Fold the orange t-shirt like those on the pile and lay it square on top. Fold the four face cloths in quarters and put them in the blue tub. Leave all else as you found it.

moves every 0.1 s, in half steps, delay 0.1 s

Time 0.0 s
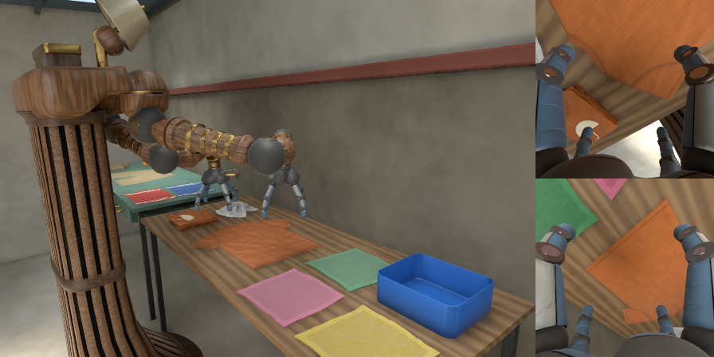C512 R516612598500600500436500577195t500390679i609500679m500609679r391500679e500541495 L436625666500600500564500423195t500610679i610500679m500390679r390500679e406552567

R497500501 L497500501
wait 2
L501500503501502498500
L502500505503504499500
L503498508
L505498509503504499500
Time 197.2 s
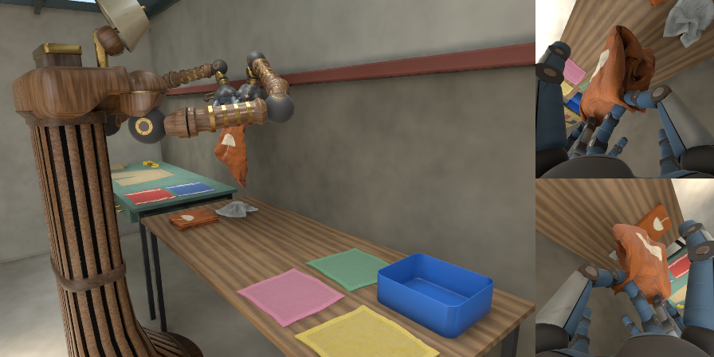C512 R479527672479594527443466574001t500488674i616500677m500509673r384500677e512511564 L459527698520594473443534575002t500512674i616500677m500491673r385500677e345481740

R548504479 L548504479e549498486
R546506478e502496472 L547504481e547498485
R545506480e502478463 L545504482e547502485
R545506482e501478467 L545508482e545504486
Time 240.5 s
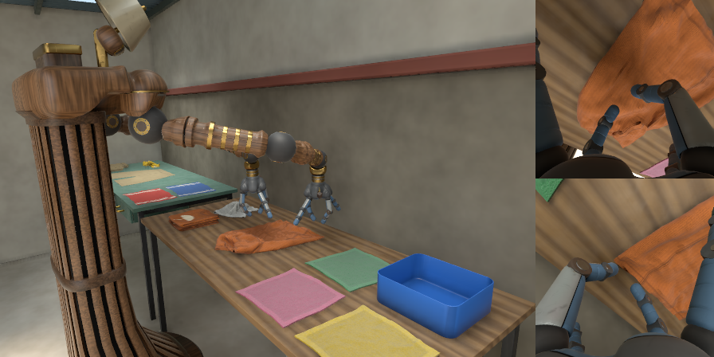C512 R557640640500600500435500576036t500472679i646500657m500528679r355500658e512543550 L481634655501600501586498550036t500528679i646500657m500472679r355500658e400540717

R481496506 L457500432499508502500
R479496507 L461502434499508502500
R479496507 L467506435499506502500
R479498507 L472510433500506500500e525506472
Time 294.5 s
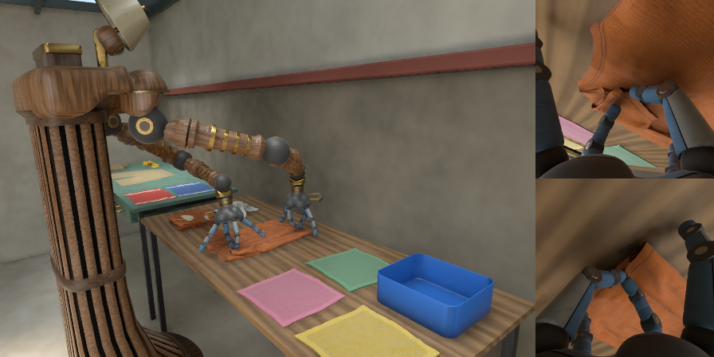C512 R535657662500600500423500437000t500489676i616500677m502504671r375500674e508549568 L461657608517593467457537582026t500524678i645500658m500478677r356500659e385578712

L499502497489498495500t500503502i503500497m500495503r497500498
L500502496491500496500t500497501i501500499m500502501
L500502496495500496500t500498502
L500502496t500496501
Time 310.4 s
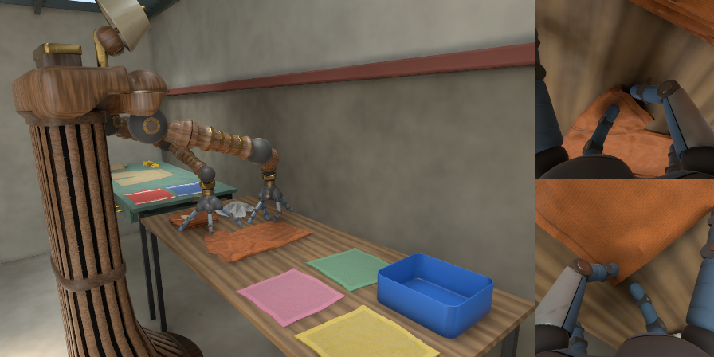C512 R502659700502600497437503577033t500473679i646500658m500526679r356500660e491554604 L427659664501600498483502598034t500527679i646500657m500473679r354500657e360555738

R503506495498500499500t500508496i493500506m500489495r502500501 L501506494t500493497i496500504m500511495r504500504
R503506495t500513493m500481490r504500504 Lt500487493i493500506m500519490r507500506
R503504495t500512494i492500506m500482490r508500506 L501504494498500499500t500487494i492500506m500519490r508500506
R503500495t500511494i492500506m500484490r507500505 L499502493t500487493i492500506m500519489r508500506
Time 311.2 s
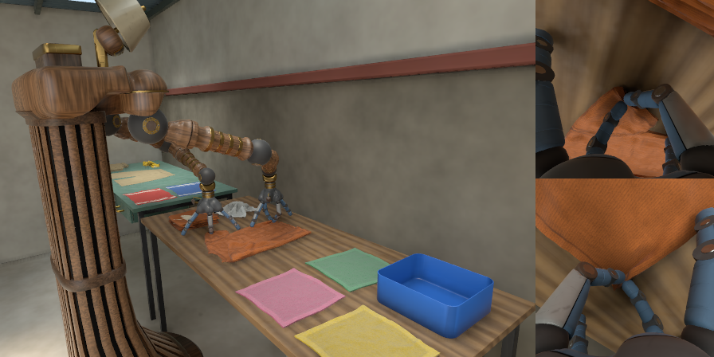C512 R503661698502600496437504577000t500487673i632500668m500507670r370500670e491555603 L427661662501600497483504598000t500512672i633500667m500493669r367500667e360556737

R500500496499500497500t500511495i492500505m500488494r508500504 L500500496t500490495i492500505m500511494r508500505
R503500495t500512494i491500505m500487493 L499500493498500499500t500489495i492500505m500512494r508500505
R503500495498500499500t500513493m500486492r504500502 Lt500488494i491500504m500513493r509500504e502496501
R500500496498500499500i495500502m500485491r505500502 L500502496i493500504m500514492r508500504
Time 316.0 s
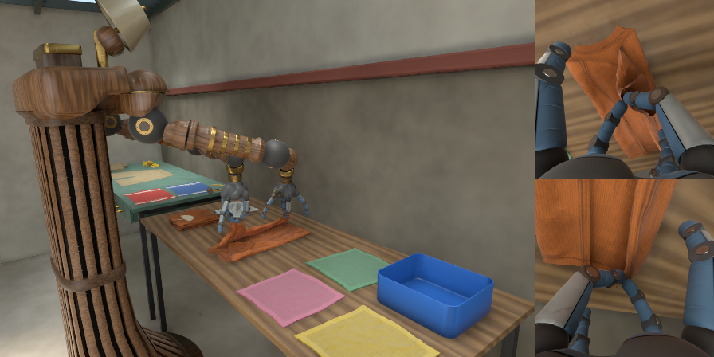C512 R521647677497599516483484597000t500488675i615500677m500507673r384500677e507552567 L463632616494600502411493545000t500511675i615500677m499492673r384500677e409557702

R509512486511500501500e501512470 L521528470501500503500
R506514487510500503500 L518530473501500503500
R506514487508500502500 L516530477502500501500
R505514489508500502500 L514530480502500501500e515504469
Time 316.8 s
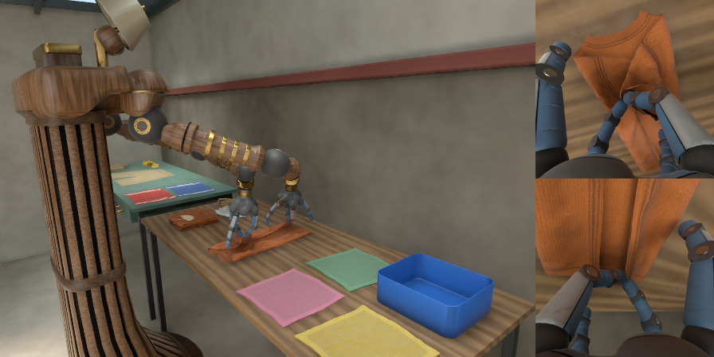C512 R525652672495596528483472594000t500488675i615500677m500507673r384500677e507558554 L471645607490599505411488545000t500511675i615500677m499492673r384500677e417561686

R500512496503500499500 L501528494
R499512497503500499500 L502526496
R499510497 L502522496
R498508499 L501520498
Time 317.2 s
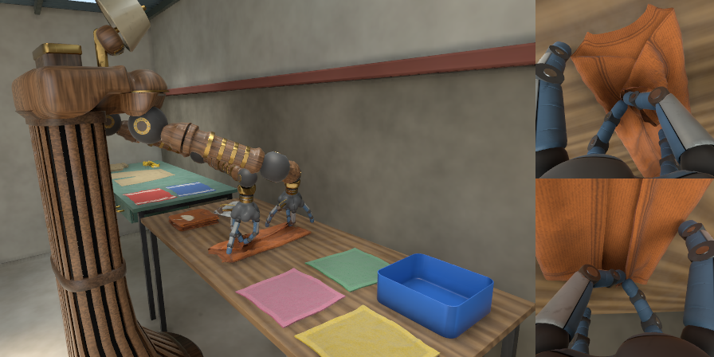C512 R525655671495595530483470594000t500488675i615500677m500507673r384500677e506560553 L472650605489599505411488545000t500511675i615500677m499492673r384500677e417564683

R497508501 L498516499500500500500
L496510500
hold
hold
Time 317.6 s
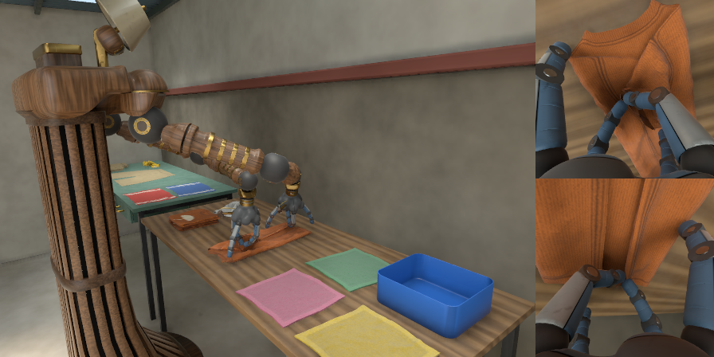C512 R525656672495595530483470594000t500488675i615500677m500507673r384500677e506561553 L472653605489599505412488545000t500511675i615500677m499492673r384500677e417566682

hold
R498500499502500501500
hold
R497500501500500500500 L497498501
hold
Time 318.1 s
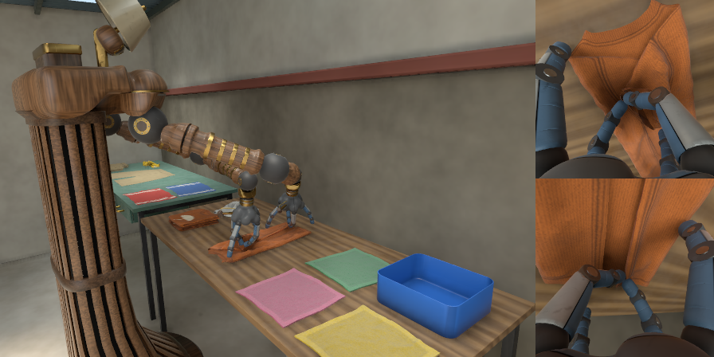C512 R525656671494595530483469594000t500488675i615500677m500507673r384500677e506562552 L472653605489599505412488545000t500511675i615500677m499492673r384500677e416566682

hold
hold
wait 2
R497500496492500498500 L502500501497500496500t500488492m501516489e501494507
R498500495484498497500t500512492m500485490 L504500500497502492500t500490494m501513492
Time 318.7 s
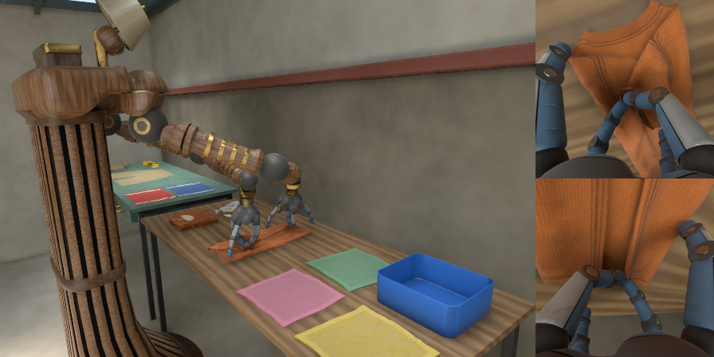C512 R525656672494595530483469594000t500488675i615500677m500507673r384500677e506562553 L472653605489599505411488545000t500511675i615500677m499492673r384500677e416565682

R500500496482498496500t500512493m500486491 L505500498495502491500t500492495m501511493
R501502494482498496500t500511493i501500500 L506502496494500490500t500492496i500500499m501510494
R502502492482498496500t500507496i508500497m500492495r492500496e503476544 L507502495494500490500t500496498i508500496m501505497r492500496
R502500492481498498500t500499500i520500489m500503502r480500489 L506500492495502491500t500503501i519500489m501496502r481500489
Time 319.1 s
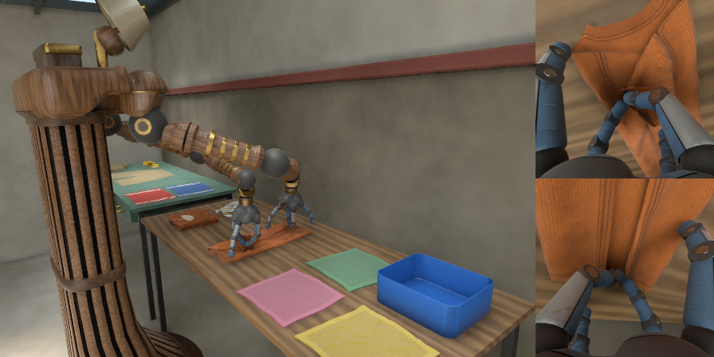C512 R526657670497598518481481596000t500488676i616500677m500507673r384500677e507558559 L474653605496600502411495546000t500511676i615500677m499492674r384500677e415565685

R502498492481498498500t500493503i523500486m500511506r478500486 L506500492495502491500t500508503i522500487m501489505r477500486
R502500492482496496500t500491503i520500487m500514506r484500489 L507502490495502491500t500508503m501488505r480500487
R505500489485496495500t500491503i513500490m500513505r486500489 L508502488495502491500t500509502i513500490m500488504r487500490
R505500485486496497500t500496501i508500494m500506502 L510502485497502492500t500504500i510500493m500495501r492500493
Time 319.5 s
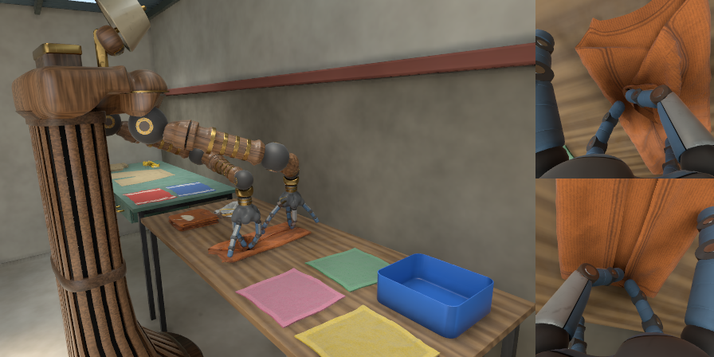C512 R527657668499600505479495598013t500483678i638500664m500515677r364500665e507554567 L476653603502600499412502547014t500517678i635500666m500484678r362500664e414566686

R507500486486496497500t500496500m500505500r493500495 L510502480496502494500t500504500m500495500
R507498486487496496500t500498500m500502500 L511502478496504494500i504500497m500498500
R510498485488496497500t500496500m500504500 L510502480496504494500t500504500m500496500
R510498485488496497500 L509500478498502495500
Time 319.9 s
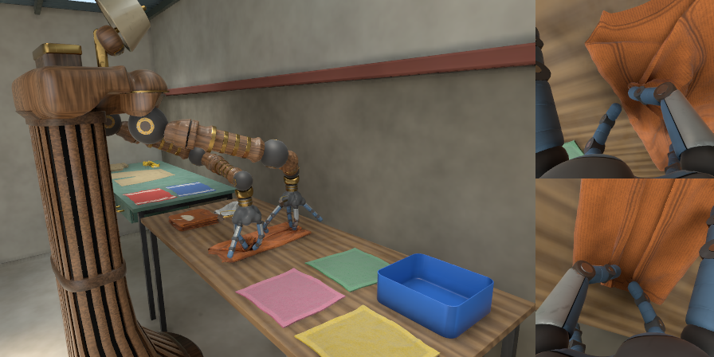C512 R529657664501600495476505597026t500477679i646500658m500523679r353500657e506552572 L479653599507600496413508549026t500523679i645500658m500477679r355500658e414567685

R508496484t500497500m500503500 L509496478t500503500m500496500
R505490485m500502500 L510492480t500502500
R505486485t500498500m500502500 L508488484498500499500t500502500m500497500e512488490
R504482487500498500500m500502500 L508482484498502499500
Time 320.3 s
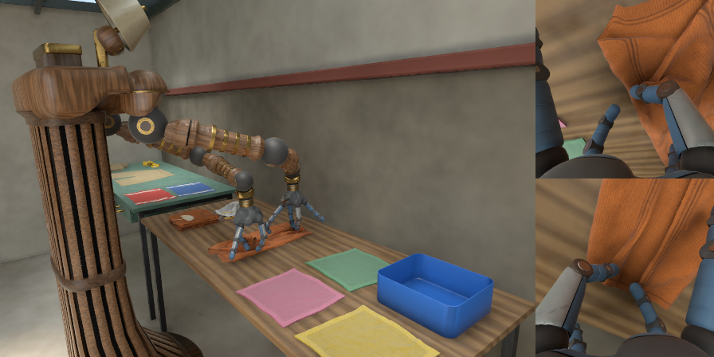C512 R531655661503599490474511596033t500474679i646500658m500526679r354500657e507550572 L482653594509600495414510549033t500526679i645500658m500474679r354500657e416567681

R503478490502494501500e508484488 L504478493502504501500
R500474491504492502500 L497478501503508504500
R497466492505490503500 L494474504503510504500
R495460491507488504500 L494468504504512506500
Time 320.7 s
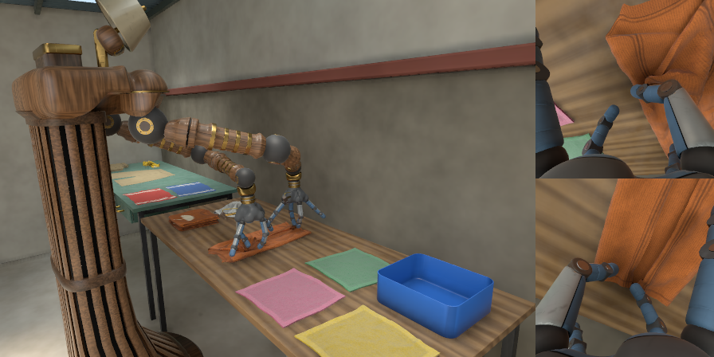C512 R532651658502600491471509595036t500472679i646500658m500528679r354500657e508547568 L483648593507600495415509552036t500527679i645500658m500472679r354500657e419564680

R497458488508486502500 L493464505505514507500
R499460488508486502500 L496466505505514507500
R497464492507488504500e508482475 L496472505504512506500
R496472494505492503500 L494478504505510504500
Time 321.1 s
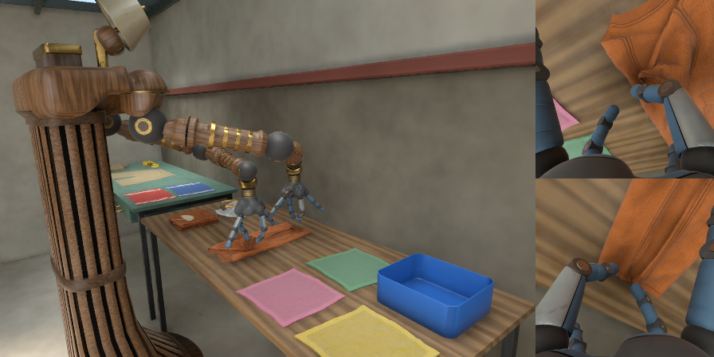C512 R532642656502600497461503592036t500472679i646500658m500528679r354500657e511543560 L482641594503600498421503561036t500527679i645500658m500472679r354500657e421559679

R497486496502496501500 L495488502
hold
R497500501
hold
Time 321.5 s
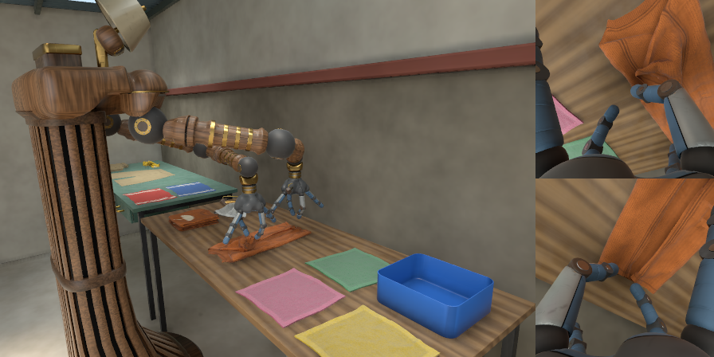C512 R532638655500600500457500591036t500472679i646500658m500528679r354500657e512541557 L481638594501600500423500564036t500527679i646500658m500472679r354500657e422557679

hold
hold
hold
R497500501
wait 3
R508498488500498500500t500499500m500501500 L486500502500502500500t500501500
R521496475500496500500 L470500501
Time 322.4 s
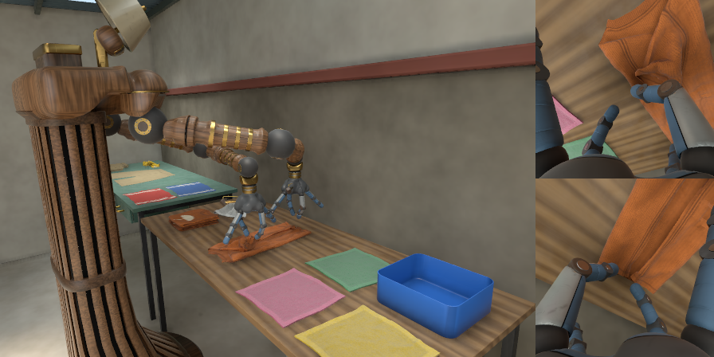C512 R532638655500600500458501591036t500472679i646500658m500528679r354500657e512541557 L481638594501600500423500564036t500527679i646500658m500472679r354500657e422557679

R531496464500496500500 L460502500500504500500e491502518
R532496462500496500500 L455502500e490500520
R529496463500496500500 L451502505500504500500
R523498467500494500500 L446502509499506502500
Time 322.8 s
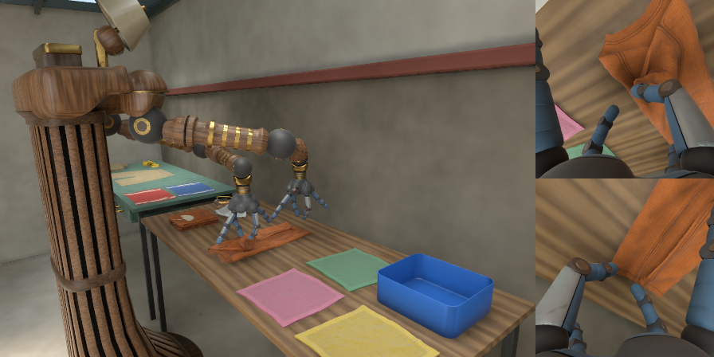C512 R538638649500600500455500589037t500472679i646500658m500528679r354500657e512541552 L474638594501600500425500566037t500528679i646500658m500472679r354500657e420557683

R513500473500494500500 L446504514499506502500
R502500474500494500500e502492479 L450504520500506500500
R488500470500494500500 L452506526498506499500
R477500460500494500500 L452508530498506499500e472504544
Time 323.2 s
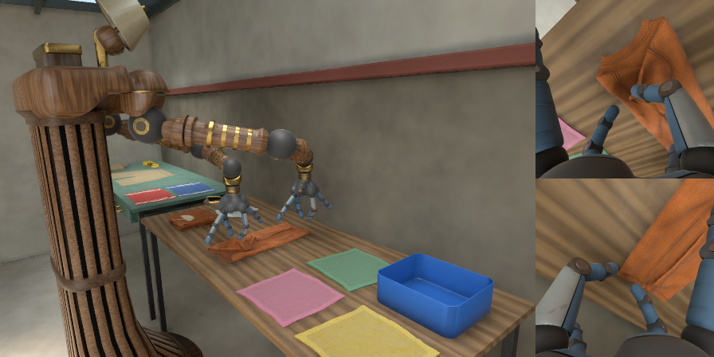C512 R542637642500600500451500587037t500472679i646500658m500529679r354500657e512540546 L463639597501600500428501569037t500528679i646500658m500472679r354500657e416559689

R462502450500494500500 L454512535498506499500e468502547
R453502441500494500500 L455514538498506499500
R443502434500494500500 L455516538498506499500
R432504429500492500500e490496429 L455520538496506498500
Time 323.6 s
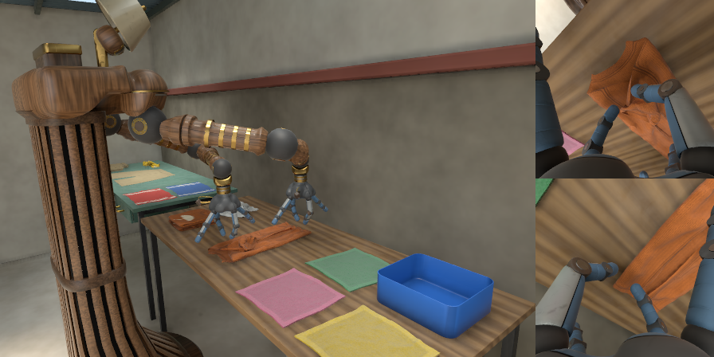C512 R535638632500600500447500585037t500472679i646500658m500529679r354500657e512539534 L454641604502600498431503572037t500528679i646500658m500472679r354500657e408561700

R425504426497492501500e488490425 L457520537496506498500
R421504424497492501500e484494428 L462520537498506499500
R419504425499494502500e480494426 L465520534498506499500
R419506425499494502500e478498431 L469518532
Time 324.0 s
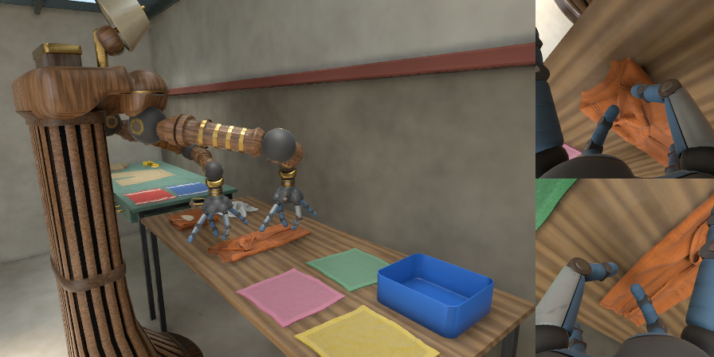C512 R520638615501600500442501581037t500472679i646500658m500529679r354500657e509538516 L445645612504600495435506576037t500528679i646500658m500472679r354500657e399563709

R422508431499492502500e478496436 L473516527500504500500
R426508437499492502500 L478514523500504500500
R431508444500494504500 L487508514
R436508453
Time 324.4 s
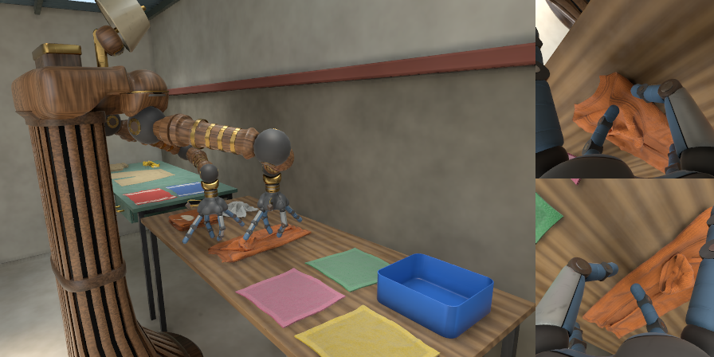C512 R503640600501600500438500578037t500472679i646500658m500529679r354500657e504537501 L439648618504600494437507578037t500528679i646500658m500472679r354500657e392564715

R436512462501500503500
R434516466503500504500
R435516473503500504500
R436516476503500504500
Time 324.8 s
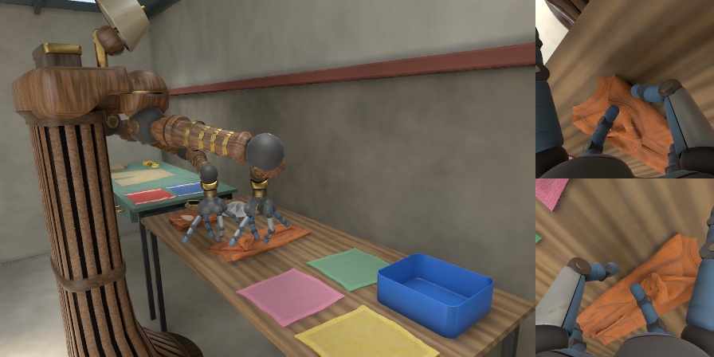C512 R490642591499600502437498577037t500472679i646500658m500529679r354500657e499539491 L439649619504600494437507578037t500528679i646500658m500472679r354500657e392564716

R440516482503500504500
R443516484e488514488
R446516487501500503500
R452514490501500503500
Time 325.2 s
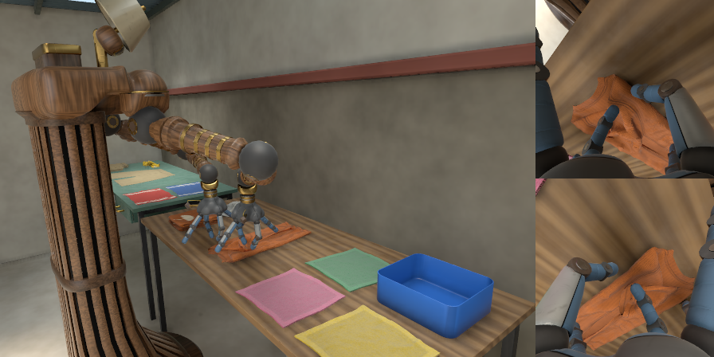C512 R477646586497600504437495577037t500472679i646500658m500529679r354500657e495543486 L439649619504600494437507578037t500528679i646500658m500472679r354500657e392564715

R458514491501500503500
R466510492502500501500
R478506496
hold
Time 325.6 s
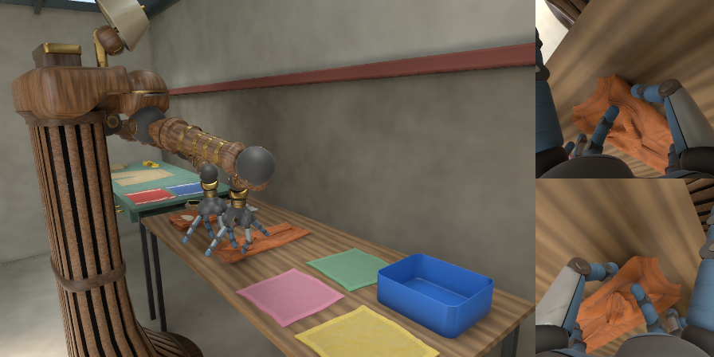C512 R468648584496600505437493577037t500472679i646500658m500529679r354500657e492547484 L439649619504600494437507578037t500528679i646500658m500472679r354500657e392564715

hold
hold
R497508501 L498510499
R498518499 L498518499
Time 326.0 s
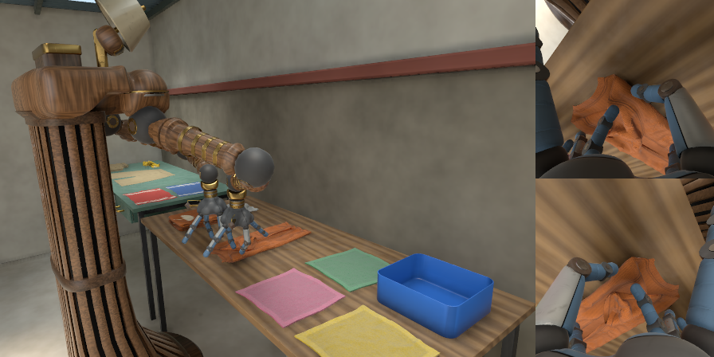C512 R467649584496600506437493577037t500472679i646500658m500529679r354500657e492547484 L439649619504600494437507578037t500528679i646500658m500472679r354500657e392564715

R498526499 L497526501
R498530499500500500500 L497530501
R497532501 L497532501e497510496
R497530501 L497530501e497510496
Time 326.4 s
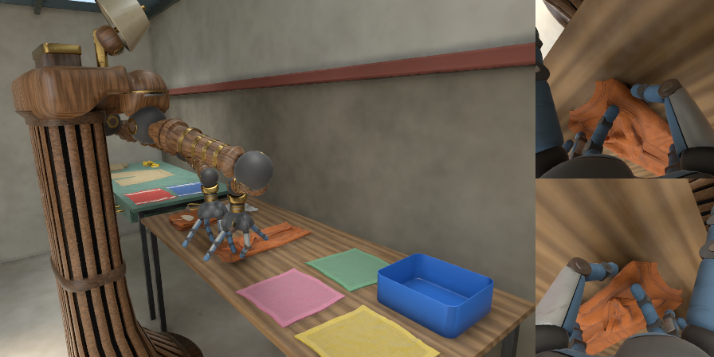C512 R467654584495600506437493577037t500472679i646500658m500529679r354500657e491550484 L439654619504600494437507578037t500528679i646500658m500472679r354500657e391567715

R497526501 L498528499e496510498
R498520499t500502500m500498500 L498522499t500498500m500502500e496508498
R497512501t500504498i499500501m500494497r501500501 L498512499499500497500t500496498i499500501m500506497r501500501
R495504502502500501500t500502500i500500499m500498500r501500500 L499504497t500499500i501500500m500501500r499500500
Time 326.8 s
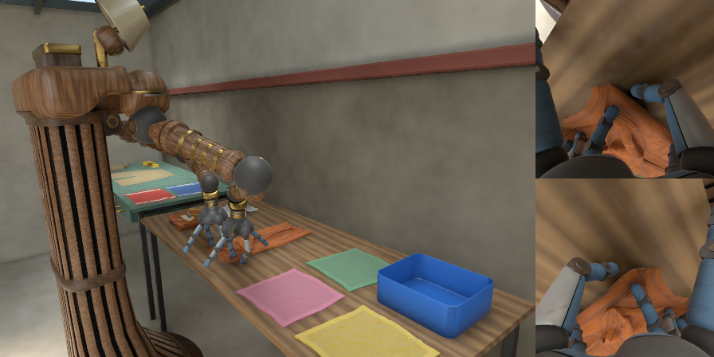C512 R467659584495600506437493577037t500472679i646500658m500528679r354500657e491554485 L439659619504600494437507578036t500528678i646500658m500472679r354500657e391569714

R494504504t500501500i500501500m500497499 L502504496t500499500m500502499
R496502505502500501500t500506498i495500504m500490496r503500502 L503502495498500499500t500495498i497500503m500509496r505500504
R493502505t500512494i493500506m500482490r503500503 L503502495496500498500t500489494i493500506m500517491r507500506
R493502505503500504500t500513494m500481490r506500505 L502502496t500488494i490500508m500518491r507500506
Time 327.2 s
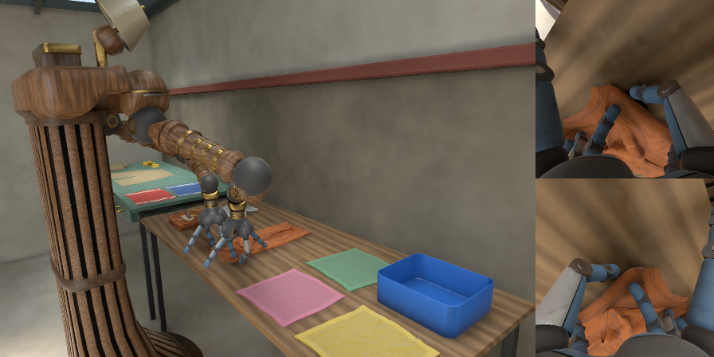C512 R467660585495600506437492577028t500476678i645500658m500523677r360500662e490554485 L439660618505600494437508578028t500525677i645500659m500477677r354500658e391569713

R494500504t500511494i492500506m500483491r506500505 L501500498497500496500t500488494i490500508m500517491r508500506
R496500503504500502500t500508495i492500506m500488493r507500505 L500500496t500492496i493500505m500512493r508500506
R496500505504500502500t500507496i492500506r506500504 L500500496497500496500t500493497i496500502m500509495r508500506
R496500505504500502500i492500505m500490494r504500503 L500500496i498500501r508500505
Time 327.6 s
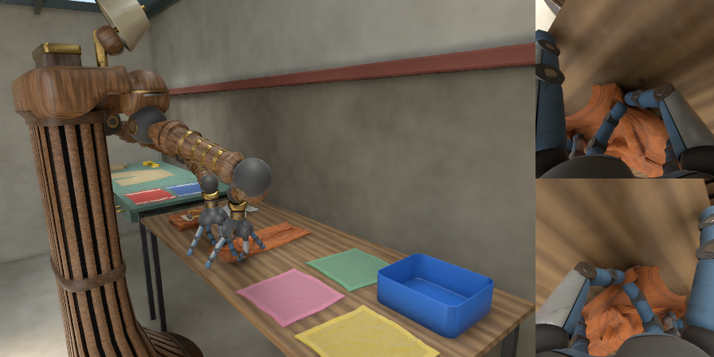C512 R466660586493599508437489577001t500487672i635500666m500507669r367500668e490554484 L440660617506599492438510577001t500513672i632500669m500493669r364500666e390570714

R494500504504500502500t500508496i492500505r505500503 L499502497496500498500t500492496i496500503m500510495r508500505
R494500504504500502500t500509496i492500505m500489495 L502502496495500497500t500490495i493500504m500511494r508500505
R496500505505500504500t500511495i491500505m500488494r502500501 L501502498495500496500t500488495i494500503m500512494r508500505
Rt500512494m500487493r503500501 L499500497497500496500t500487494i499500500m500513493r508500504
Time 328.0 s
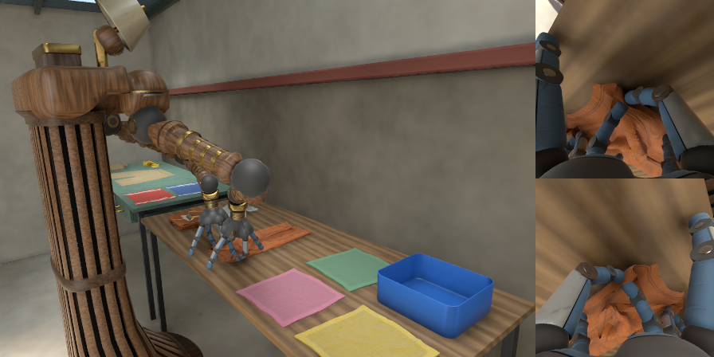C512 R465660587491599511437486577000t500487674i626500672m500506670r373500672e489555483 L441660616508599489438513577001t500514674i628500672m500494670r373500672e388571714

R498502499502500501500t500513493m500486492r503500502 Li498500501m500514492r505500503
Rt500513493i496500501m500485491r504500502 Lt500487493i495500502m500516491r503500502
Ri497500501r505500502 Lt500487492m500516490r504500501
R497500501t500513492i497500501r502500501 Li496500502r502500500
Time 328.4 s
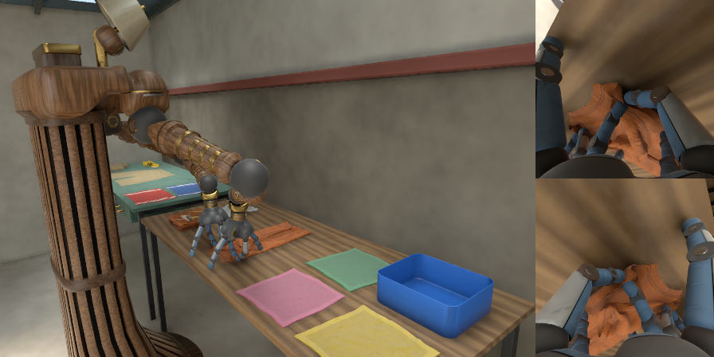C512 R465660587490599512438484576000t500487675i619500676m500507672r375500673e488555482 L441660616510599488438515577000t500512675i623500674m500492672r379500675e387571715

Rt500513492m500484489r503500501 Lt500486492i496500502m500517489r501500500
Rr504500502 Lr503500501
Rr504500502 Lt500486491
Rr504500502 Lm500518488
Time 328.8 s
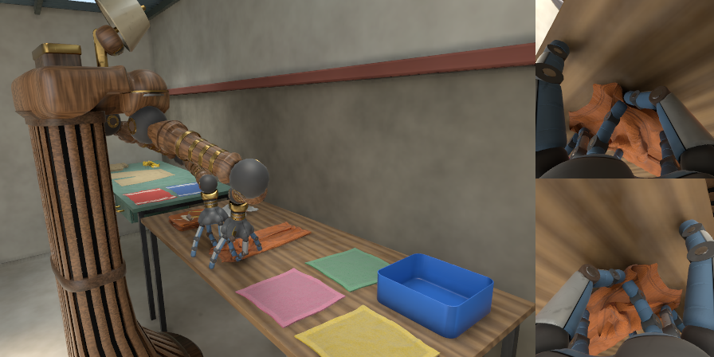C512 R465660587490599512438484576000t500488675i616500677m500507673r380500675e488555482 L441660616510599488438515577000t500512676i617500677m500492673r382500676e387571715

Li499500500
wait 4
L498504499
hold
hold
hold
